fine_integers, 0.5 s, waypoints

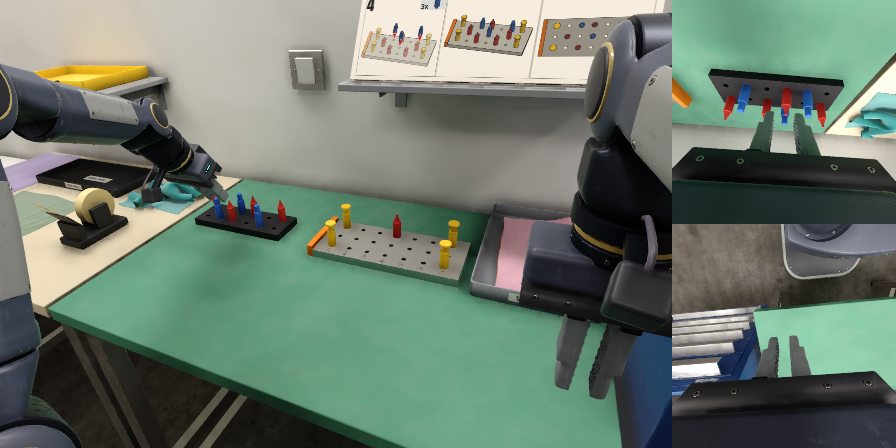R 285 -253 172, 0 0 -100, 0 100 0, 13. L 586 385 99, 57 0 -82, 0 100 0, 24. Base. Camera 4 -190 451, 77 40 -49, 43 -90 -7
28507,-25327,17220,54,31411,43,1316,58568,38549,9911,61,25310,-15,2448,0,0,0

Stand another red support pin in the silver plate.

28507,-25336,17215,53,31412,46,1316,60528,39081,7021,59,25318,-6,2448,2,-15,-2
